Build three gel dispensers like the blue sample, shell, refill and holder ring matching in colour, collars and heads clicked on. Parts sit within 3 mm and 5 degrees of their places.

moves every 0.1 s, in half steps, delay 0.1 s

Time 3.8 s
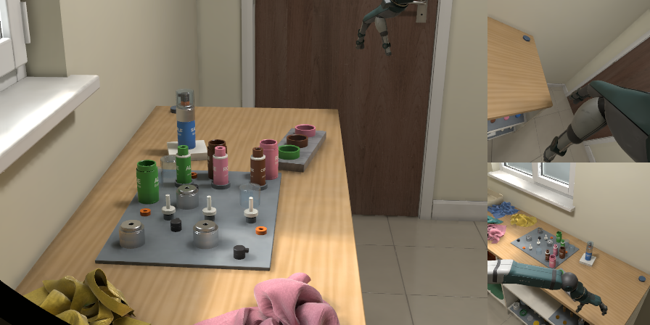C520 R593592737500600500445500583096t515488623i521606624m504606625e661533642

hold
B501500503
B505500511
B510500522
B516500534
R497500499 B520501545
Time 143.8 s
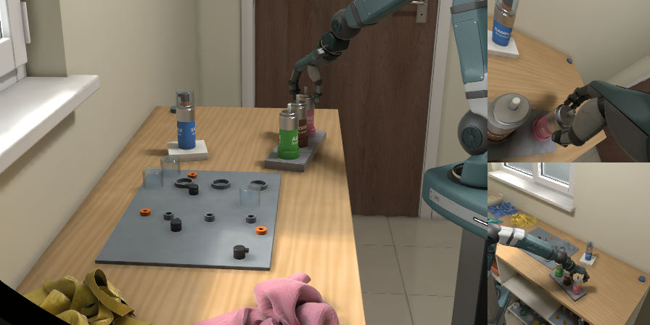C520 R541616691499600501435499576053t515512624i524581626m506580625e615526610

R501474497
R501456497
R502444499m500501500
R500446500
R500456500
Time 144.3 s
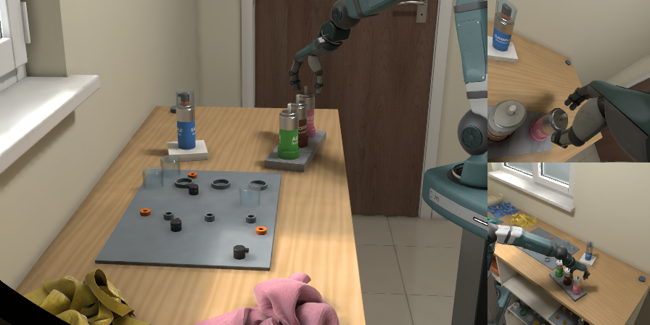C520 R542606691500600500435500576057t515510624i523583626m507583625e618525607

R500474500
hold
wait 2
Rt500499500i500501500m500499500
Rt500495501i498507501m499489497
Rt500487500i495515500m498468479
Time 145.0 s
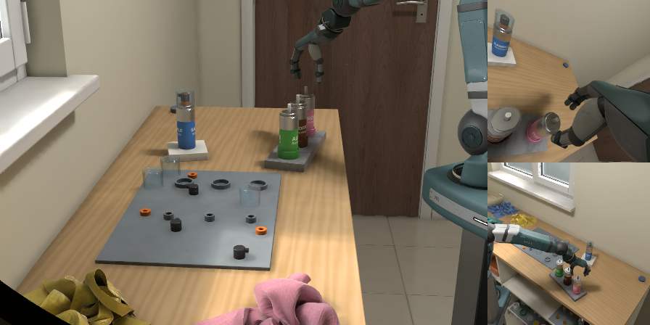C520 R541602691500600500435500576058t515510624i523584626m507583625e618525607

Rt500481499i494516499m499463461
Rt500483498i494515498m501474456
Rt500489498i496509498m501490473
hold
Rm500500495
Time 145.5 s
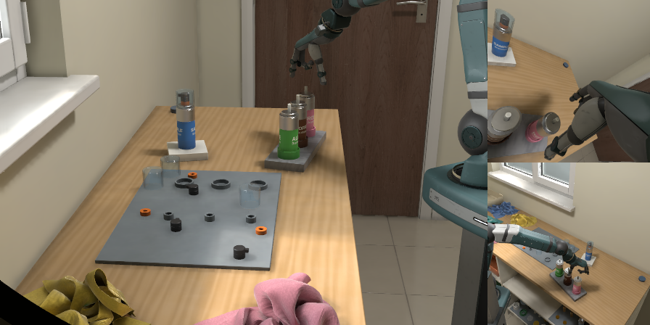C520 R541602691500600500435500576070t515489623i516605624m506544579e618525607

hold
R490502495500498500500t500515501i499488502
R470506488500494500500t500517500
R444510479500488500500t500515498i500487501
R423514468500484500500t500510492i500489493
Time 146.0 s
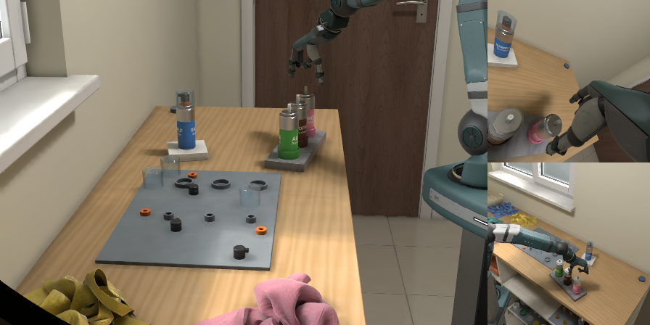C520 R538602689500600500433500574052t515502624i515595626m506544575e616526608

R410518458500480500500t501512484i501490489
R403520450500480500500i501489483
R402520442500478500500t501511490i501490488
R402520437501478502500t500504496i501490493
R405520432501480502500t500503498i500497498
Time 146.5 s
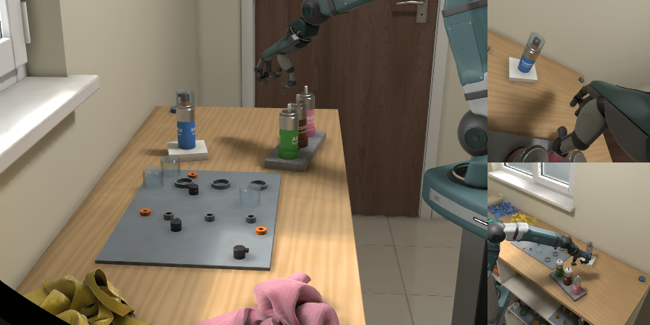C520 R515607678501600500421501561027t516518608i516576609m506544575e605529612

R408520429499480503500t500503499i500498499
R411520425500480500500t500504499i501496499m500500499
R414520422501480502500t500503500i500497500
R416520417501480502500t500502500i500496499
R422520415501480502500t501509498i502490497m500500497
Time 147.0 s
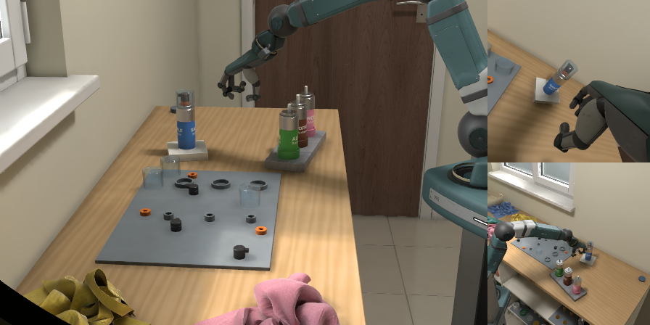C520 R493612661500600500411500546020t516522606i517571607m506544574e594533612

R425522411500480500500t500501500i500498500m500499500
R428522410498482501500t500499500i499503501
R429522407498482501500i499506502m500500502
R435520405501482502500
R439522404501480502500
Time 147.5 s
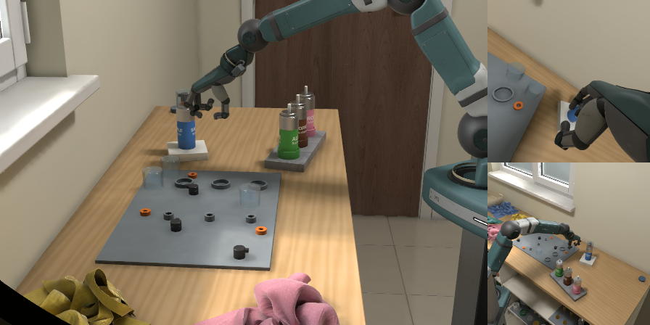C520 R474618639501600500405501530018t516524606i517570608m506543574e582539608

R442522402501482502500
R445522399500482500500
R449522397498482501500
R453524396498482501500
R457524395499482503500
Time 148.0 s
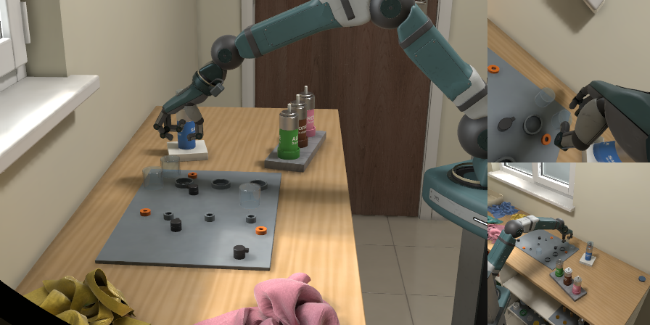C520 R461623614501600500401501514018t516523606i517571608m506544574e572545602

R461524395501482502500
R463526394500482500500
R467530395498484501500
R472532395498484501500
R477530404499486503500
